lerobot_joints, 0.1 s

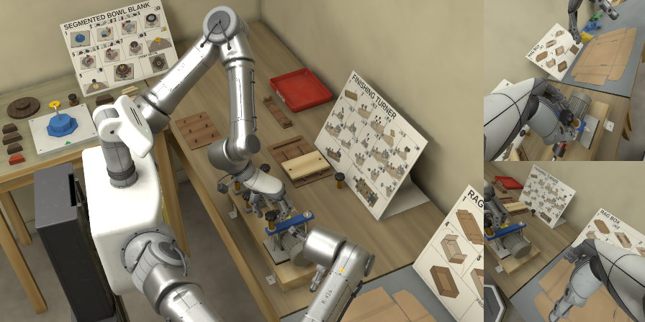R joints 53 89 -42 118 -80 64 -159, 477 -265 248, -22 12 -97, 89 43 -15, 104, tips 9 -10 133, 25 112 135, 6 113 135, -11 113 131. L joints 122 43 -100 135 -114 58 -77, 407 0 211, 0 1 -100, -90 44 1, 41, tips 14 -22 134, 26 -79 136, 7 -80 135, -11 -44 71. Torso joints 709. Base. Camera 127 -1173 1492, 14 73 -66, 96 -26 -9
{"right_j1.pos": 52.5, "right_j2.pos": 89.4, "right_j3.pos": -41.6, "right_j4.pos": 118.0, "right_j5.pos": -80.0, "right_j6.pos": 63.8, "right_j7.pos": -158.7, "right_grip.pos": 100, "right_thumb_x.pos": 8.8, "right_thumb_y.pos": -10.0, "right_thumb_z.pos": 133.1, "right_index_x.pos": 24.9, "right_index_y.pos": 112.3, "right_index_z.pos": 134.9, "right_middle_x.pos": 6.5, "right_middle_y.pos": 112.7, "right_middle_z.pos": 135.3, "right_ring_x.pos": -11.4, "right_ring_y.pos": 113.1, "right_ring_z.pos": 131.3, "left_j1.pos": 122.1, "left_j2.pos": 42.6, "left_j3.pos": -100.3, "left_j4.pos": 134.6, "left_j5.pos": -114.3, "left_j6.pos": 58.2, "left_j7.pos": -76.9, "left_grip.pos": 40, "left_thumb_x.pos": 13.8, "left_thumb_y.pos": -21.9, "left_thumb_z.pos": 134.2, "left_index_x.pos": 26.0, "left_index_y.pos": -79.1, "left_index_z.pos": 135.5, "left_middle_x.pos": 6.7, "left_middle_y.pos": -79.7, "left_middle_z.pos": 135.3, "left_ring_x.pos": -10.5, "left_ring_y.pos": -43.8, "left_ring_z.pos": 71.3, "t1.pos": 709.1, "forward.pos": 0.0, "left.pos": 0.0, "turn_left.pos": 0.0}

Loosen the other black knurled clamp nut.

{"right_j1.pos": 52.4, "right_j2.pos": 89.5, "right_j3.pos": -41.5, "right_j4.pos": 118.0, "right_j5.pos": -79.9, "right_j6.pos": 63.7, "right_j7.pos": -159.0, "right_grip.pos": 100, "right_thumb_x.pos": 8.8, "right_thumb_y.pos": -9.9, "right_thumb_z.pos": 133.1, "right_index_x.pos": 24.9, "right_index_y.pos": 112.2, "right_index_z.pos": 134.9, "right_middle_x.pos": 6.5, "right_middle_y.pos": 112.7, "right_middle_z.pos": 135.4, "right_ring_x.pos": -11.4, "right_ring_y.pos": 113.0, "right_ring_z.pos": 131.4, "left_j1.pos": 120.8, "left_j2.pos": 47.1, "left_j3.pos": -101.5, "left_j4.pos": 134.8, "left_j5.pos": -116.3, "left_j6.pos": 48.7, "left_j7.pos": -89.9, "left_grip.pos": 31, "left_thumb_x.pos": 14.8, "left_thumb_y.pos": -26.9, "left_thumb_z.pos": 134.3, "left_index_x.pos": 26.0, "left_index_y.pos": -73.1, "left_index_z.pos": 135.6, "left_middle_x.pos": 6.7, "left_middle_y.pos": -74.7, "left_middle_z.pos": 135.3, "left_ring_x.pos": -10.5, "left_ring_y.pos": -43.8, "left_ring_z.pos": 71.4, "t1.pos": 709.0, "forward.pos": -0.1, "left.pos": 0.0, "turn_left.pos": 0.0}
